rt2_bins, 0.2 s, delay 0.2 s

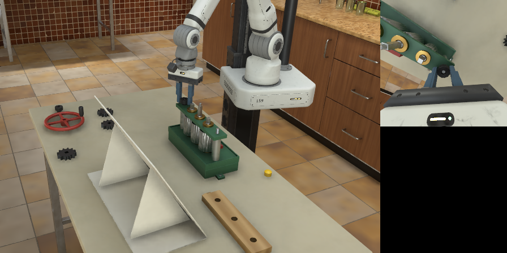R 314 -383 162, 0 0 -100, -60 -80 0, 30. Base. Camera 1653 -665 776, -86 20 -47, 20 98 4

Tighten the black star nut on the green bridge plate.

0 128 128 128 128 128 127 150 128 128 128
